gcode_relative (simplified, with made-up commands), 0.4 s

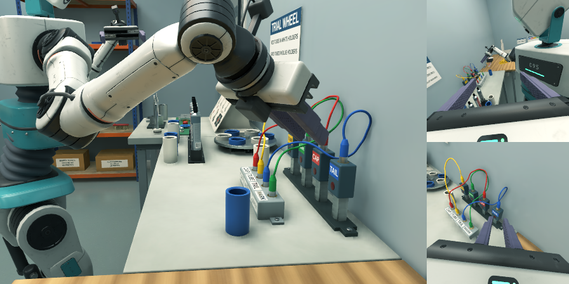R 221 -788 197, 82 -4 -57, -4 -100 1, 29. L 349 46 395, -41 -88 -22, -90 43 -5, 128. Camera -242 -1059 306, 66 71 -23, 73 -68 0

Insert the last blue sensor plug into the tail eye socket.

T1 G91 G1 X-68.7 Y2.2 Z40.9 A0.1 B8.3 C0.3 S29.5
